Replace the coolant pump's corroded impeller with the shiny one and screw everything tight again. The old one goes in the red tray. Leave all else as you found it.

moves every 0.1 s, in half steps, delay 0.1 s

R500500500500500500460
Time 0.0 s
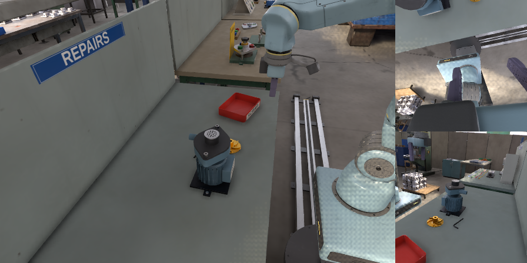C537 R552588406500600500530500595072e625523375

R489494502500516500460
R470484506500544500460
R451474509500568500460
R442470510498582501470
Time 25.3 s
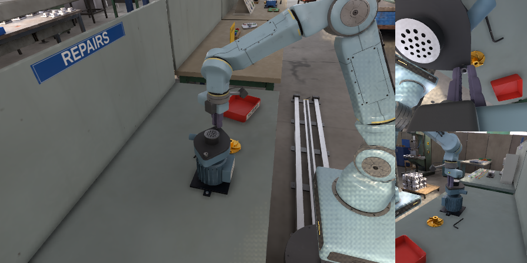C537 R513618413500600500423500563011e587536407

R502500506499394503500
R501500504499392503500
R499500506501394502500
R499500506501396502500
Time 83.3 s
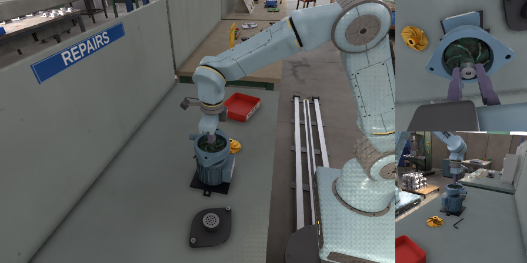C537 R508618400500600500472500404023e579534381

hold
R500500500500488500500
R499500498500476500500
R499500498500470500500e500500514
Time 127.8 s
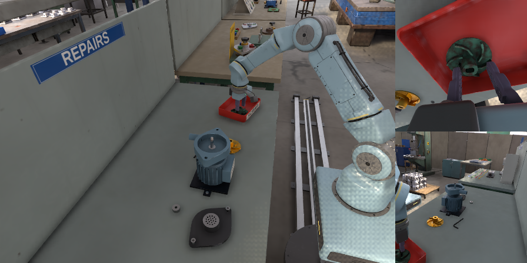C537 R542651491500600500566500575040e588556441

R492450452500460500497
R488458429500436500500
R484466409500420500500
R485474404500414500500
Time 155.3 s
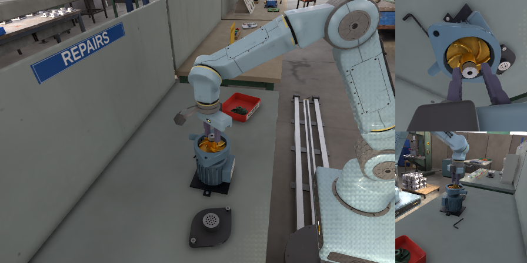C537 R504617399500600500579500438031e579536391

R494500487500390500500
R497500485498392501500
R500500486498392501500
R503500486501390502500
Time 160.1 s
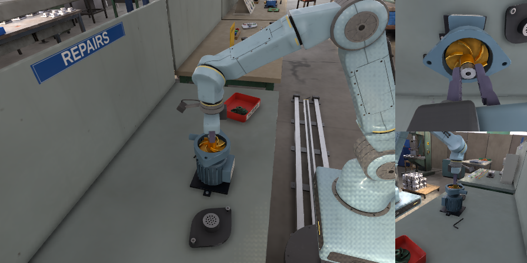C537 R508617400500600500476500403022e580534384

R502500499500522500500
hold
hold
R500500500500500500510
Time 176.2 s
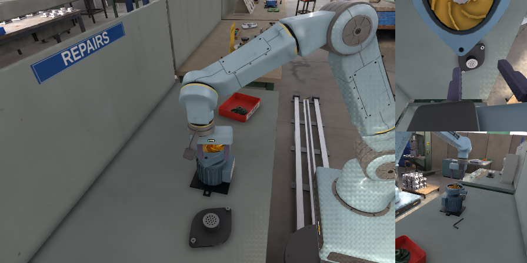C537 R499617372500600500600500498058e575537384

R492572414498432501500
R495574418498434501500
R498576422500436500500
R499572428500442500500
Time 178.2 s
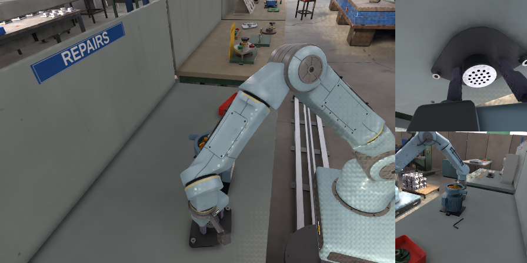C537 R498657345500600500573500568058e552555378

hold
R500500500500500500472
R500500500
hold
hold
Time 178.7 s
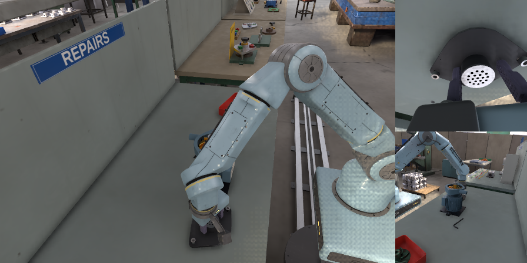C537 R498657345500600500573500568046e552555378

hold
hold
R500496500
R500484500
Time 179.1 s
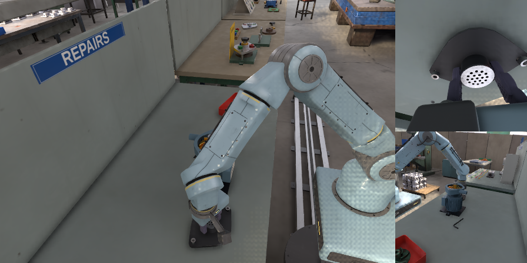C537 R498657345500600500573500568045e552555378

R500470500
R500466500
R500470500
R500480500
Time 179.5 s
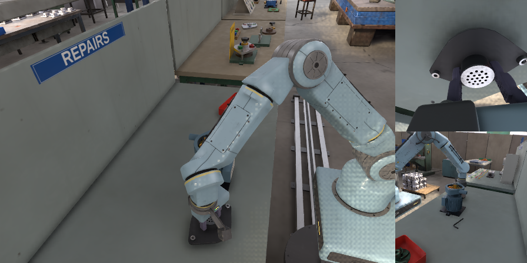C537 R498652345500600500573500568045e554553378

hold
hold
R501470504502496499500
R503440508502490499500
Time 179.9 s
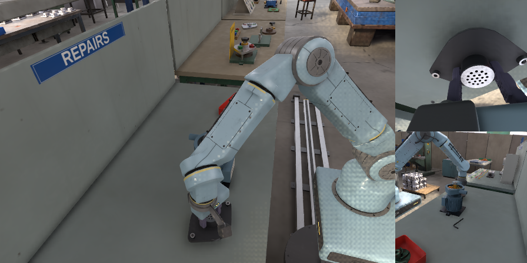C537 R498650345500600500573500568045e555552378

R503414512500484500500
R505402514499482498500
R504394517500482500500
R506394523500480500500e542470520
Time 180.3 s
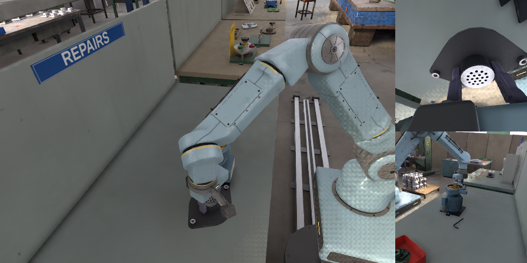C537 R499630348500600500564500577045e565543381

R507404539500478500500
R508414558500476500500
R511432577500476500500
R511454591500478500500
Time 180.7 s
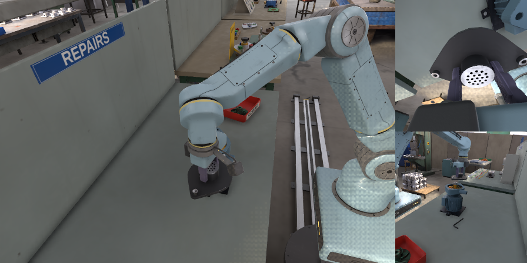C537 R500610358500600500550500586045e575538387

R512474603500478500500
R513488605500480500500
R513496598501482502500
R511500587503484501500
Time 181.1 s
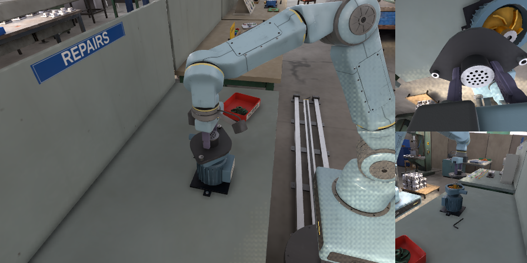C537 R503605380500600499536501593045e582535394

R508506562502490499500
R504512534500494500500
R502508513
hold
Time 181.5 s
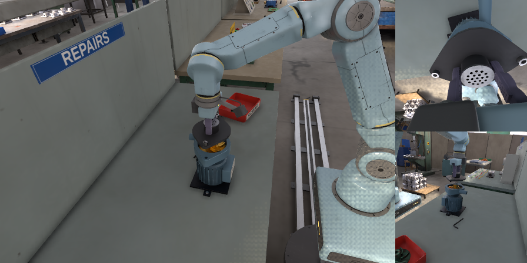C537 R505607392500600500529500596045e583535397

hold
R500498500
hold
R500508500
R500526500502502499500
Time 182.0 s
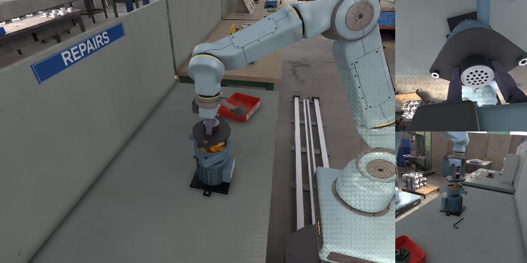C537 R505608392500600500529500596045e583535397

R498536501
R500534500
R500526500
R500518500
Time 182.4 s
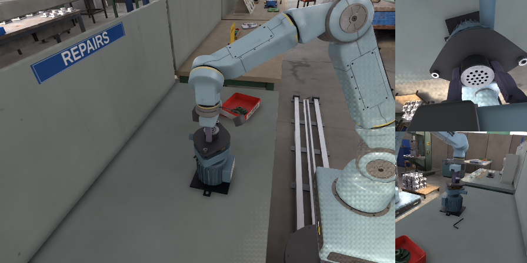C537 R505616392500600500530500596045e580537398

R501514502
R501512502
R500508500
hold
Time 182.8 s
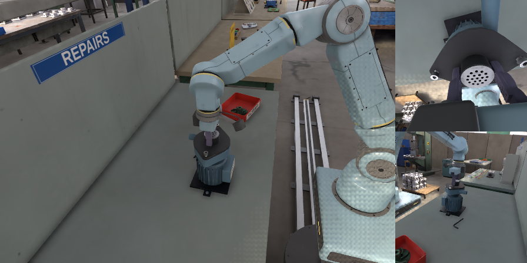C537 R505618392500600500530499595045e579537399

hold
R500498500
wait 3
R500500500500500500512
R500502500
R499504498
hold
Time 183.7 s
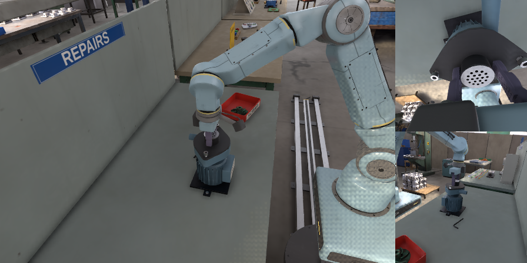C537 R505619392500600500530500595058e579537399

R503496498500490500500
R508484494500464500500
R513474494500440500500
R517466496499420503500
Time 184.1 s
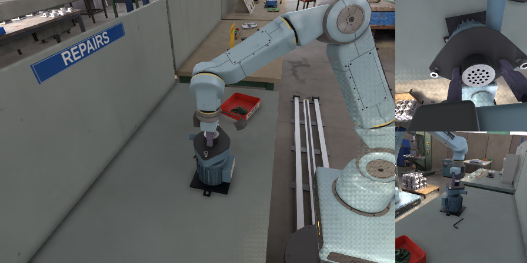C537 R506617391500600500511499599058e581536399

R518464498499408503500
R514472495500402500500
R508482490500398500464
R500490486501396502500
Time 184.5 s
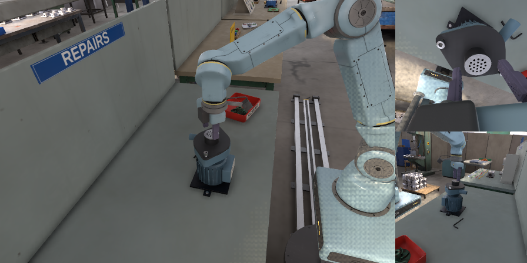C537 R509610390500600500445500583058e586535401

R494496480501392502500e491512526
R484500477500392500500
R482502476498394501500
R482508476499394503500
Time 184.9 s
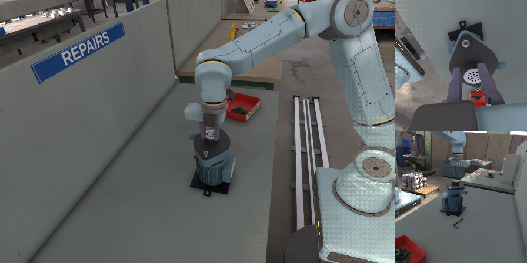C537 R507609385500600500401500516022e582538406

R483516482501398502500
R487522492500412500500
R493526497500432500500
R498528501498458501500
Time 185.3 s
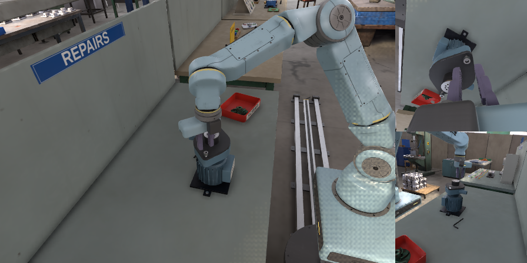C537 R503613382500600500415500448022e577543411

R498526501498482501500
R496516498
R494506495500500500486
R495500496
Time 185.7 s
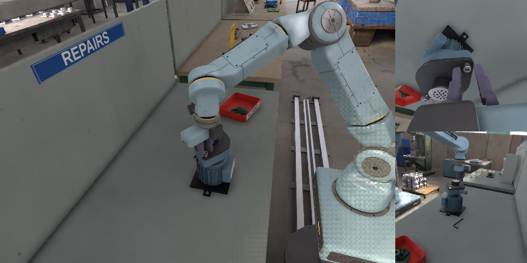C537 R503618382500600499423499437022e575544412

hold
hold
hold
R500500500500500500495
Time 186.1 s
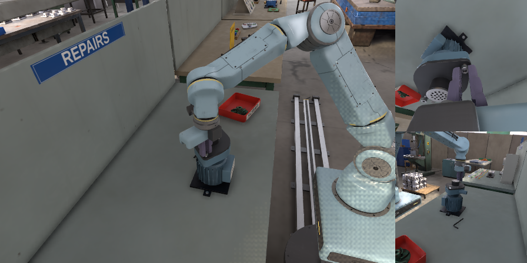C537 R502618382500600499423499437012e575545412

hold
hold
R500502500500524500500e499500498
R501504497500550500500
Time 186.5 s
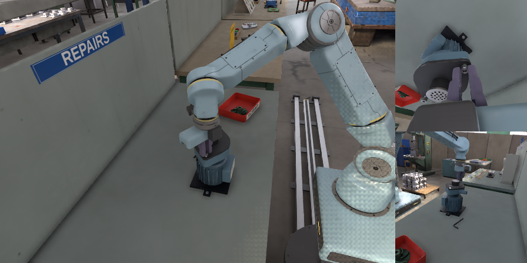C537 R502618382500600499421499438011e575545412

R501504497502574499500
R499504496501592497500
R499504496499602498500
R497504495500604500504e502490474
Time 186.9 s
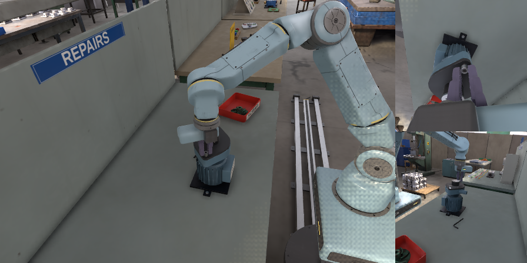C537 R503618381500600500400500494011e576542406

R497504495502608499500
R495504496501606497500
R495504496502606499500
R493504497500608500500
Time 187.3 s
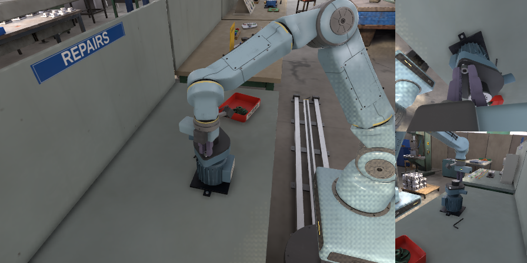C537 R502618380500600500427500568012e576540400

R492506498500608500500e495496479
R493506500501608497500
R493506500499608498500
R494506502500608500500
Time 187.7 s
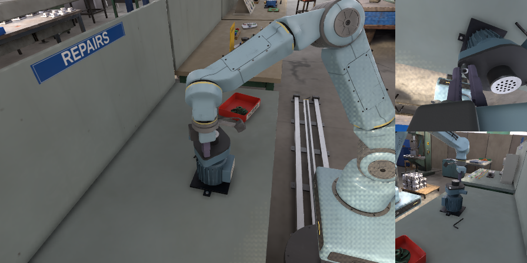C537 R501617379500600500500500600012e576538395

R494506502502608499500
R493506504501608497500
R495506503499606498500
R496506505499608498500e497500488
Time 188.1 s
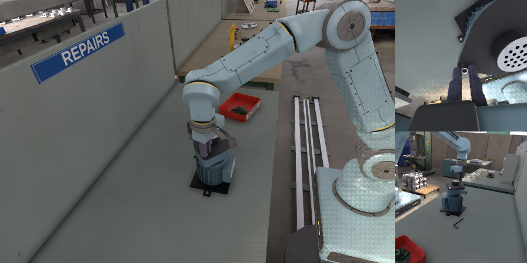C537 R500617380500600500572499569012e575538389

R496506505499610498500
R499506506499606498500
R499506506500606500500
R501506504500608500500
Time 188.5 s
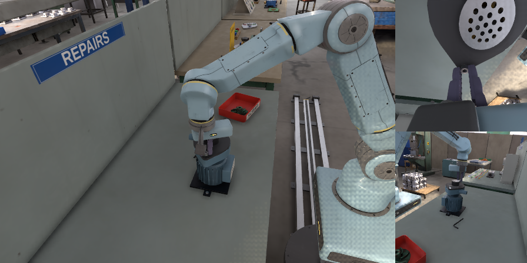C537 R500617381500600500600500505012e575537387

R501506504499608498500
R502506503499608498500
R502506503502608499500
R504504502502608499500e502500484
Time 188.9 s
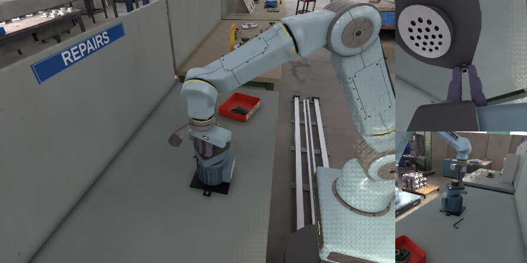C537 R500617382500600499565499424011e575537381

R503504501500606500500
R503504501500574500500
R500504500500532500500
hold
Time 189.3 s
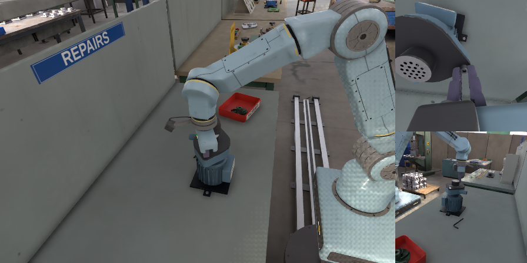C537 R501618382500600500506500400011e576537378

R500504500500500500504
R500504500500498500510
R500502500500498500509
R498500501
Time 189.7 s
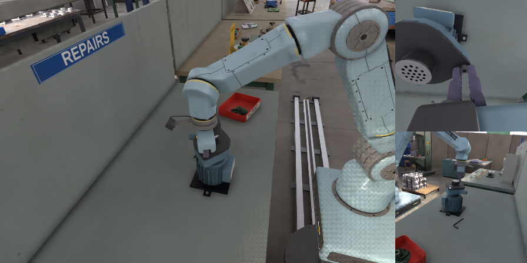C537 R501618382500600500506500400018e576537378

R497500502500468500500
R493500504500426500500
R492500503501400502500
R492500498501394502500
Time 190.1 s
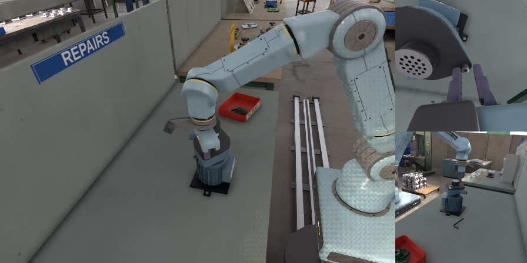C537 R500618383500600500532500405020e575537380

R493500493500394500500
R494502492500392500500
R497500492500390500500
R499498491500390500500e498504526
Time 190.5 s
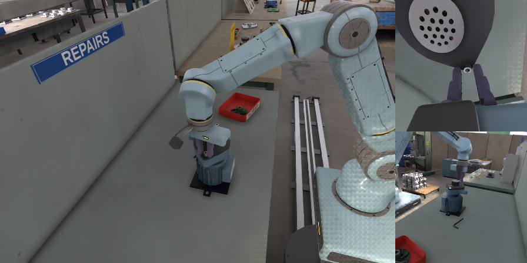C537 R499618381500600500595500468020e574538385

R500500490500390500500
R502500492500390500500
R504500492500392500500
R505500494498392501500
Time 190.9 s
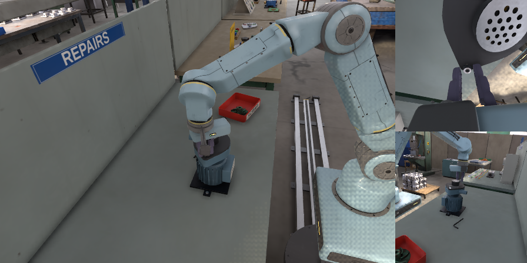C537 R499618379501600500587499549020e574539390

R507500493499392503500
R508500494501392502500
R509500496501392502500
R508502502500392500500e503502529
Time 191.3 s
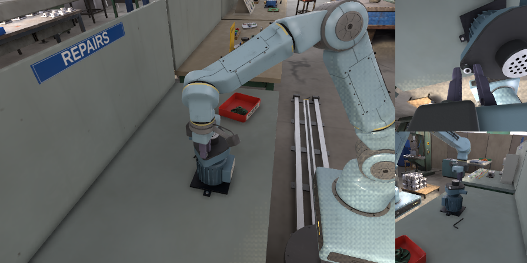C537 R500618378500600500532500595020e575538392

R508500502500390500500
R509500503501392502500
R509500503499396503500
R507500507498396501500
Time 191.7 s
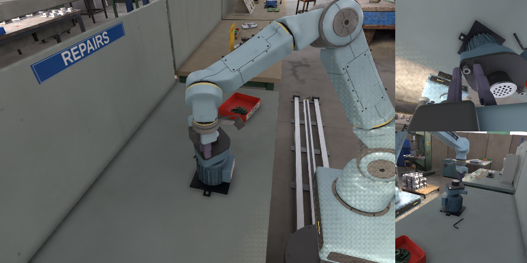C537 R503618378500600501444499583020e576539400

R504500509500398500500e501510533
R503500508501396502500e499512534
R503500508501396502500e500512532
R500500507500396500500
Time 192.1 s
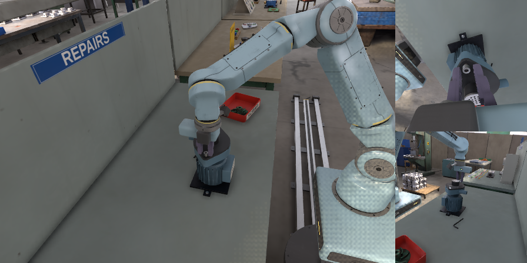C537 R503618380500600500402500518020e576541407

R496500508498396501500
R493500507498404501488
R495500503501440502500
R496500498500488500500
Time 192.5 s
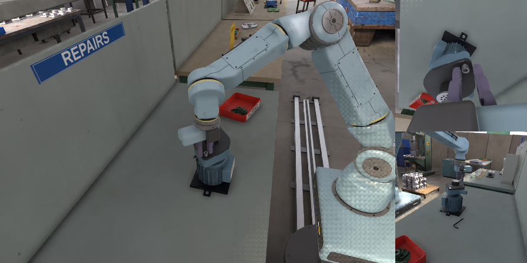C537 R503618382500600500414500448016e575544412

R499500496500540500500
R501500494500582500500
R501500494499600498497e503488476
R500500493499604498497
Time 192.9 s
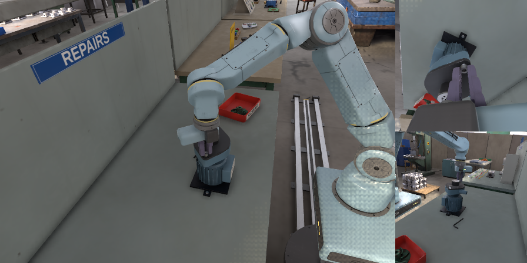C537 R503618381500600500401500484011e575542408

R498500494500606500497
R496500493500608500497
R496500493499606498497
R494500495499606498497e496496476
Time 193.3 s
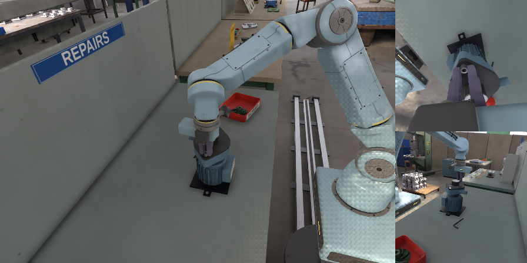C537 R503618380500600500420500560010e576540401

R492502496501606497500e495496479
R491502497502606499500e496496476
R492502498500606500500
R490502500500606500500
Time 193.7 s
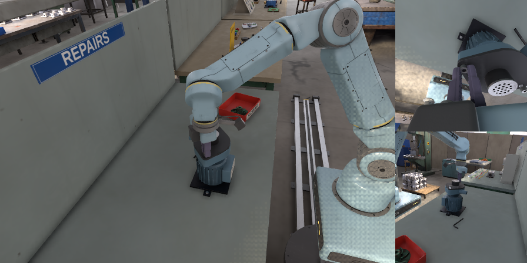C537 R502618379500600501489499599011e575539396

R491502501500604500500
R491502501500606500500
R492502503500606500500
R493502504500608500500
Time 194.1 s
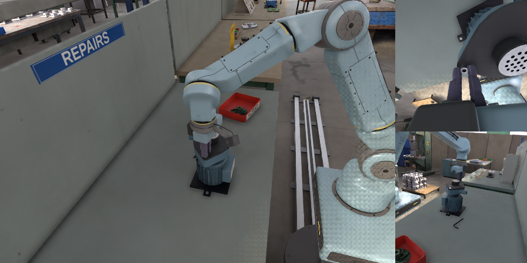C537 R501618379500600500564499577011e575538390

R493502504500606500500
R495502506499606498500e498500487
R497502507499604498500e499500488
R497502507500606500500
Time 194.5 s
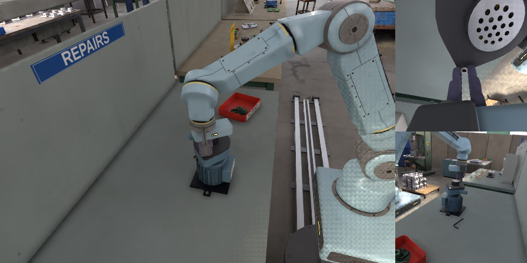C537 R500618380501600500600499508011e575538386

R499502506500608500500
R501502504500606500500
R502502506500606500500
R502502503500606500500
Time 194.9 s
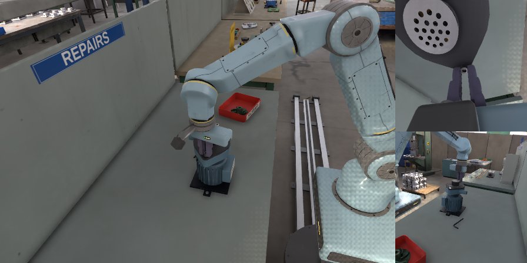C537 R500618381500600500574500432011e575537381

R504502502502606499500e503498486
R504502502499608498500
R503502501499580498500
R502502499500538500500
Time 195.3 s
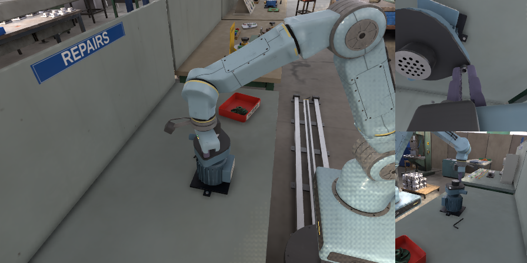C537 R501618382500600499504499400011e576537378

hold
hold
R500500500500500500510
R498500501500492500509
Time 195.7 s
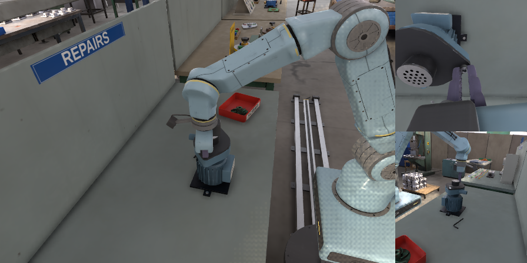C537 R501618382500600500495500400011e576536378

R495500503500454500500
R492500506500416500500
R492500503500396500500
R493500497500394500500
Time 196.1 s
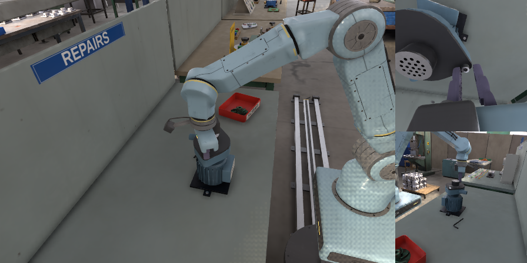C537 R500618383500600500537500407020e575537381

R494500495498392501500
R494500495498390501500
R496500493501392502500
R499500491501394502500
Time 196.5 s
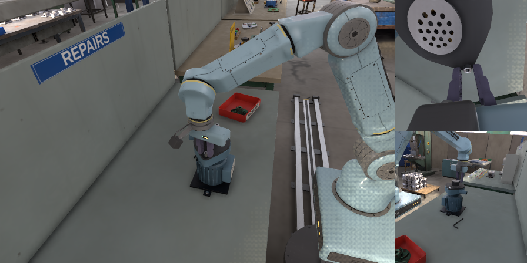C537 R499618382500600500593499465020e574538385

R500500490500390500500e498504526
R502500492500390500500
R502500492500390500500
R506500491501392502500
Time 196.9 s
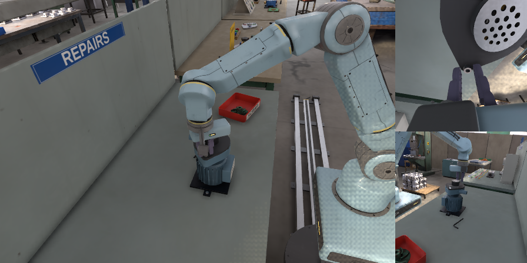C537 R499618380500600500589500545020e574539390

R505500494499392503500
R509500496500392500500
R509502496500392500500
R509500499501392502500
